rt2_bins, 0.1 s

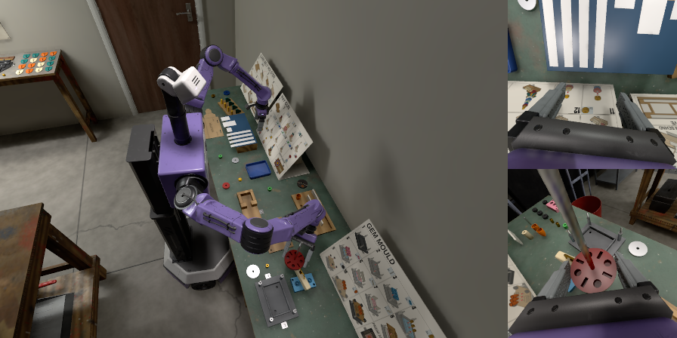R 446 -435 131, -45 -65 -62, -82 57 -1, 79. L 438 399 121, -10 0 -99, 0 100 0, 94. Base. Camera 183 -779 1171, 13 62 -78, 99 -16 4

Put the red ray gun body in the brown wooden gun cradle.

0 121 146 128 128 129 126 68 128 128 128 128 128 128 0 128 128 128
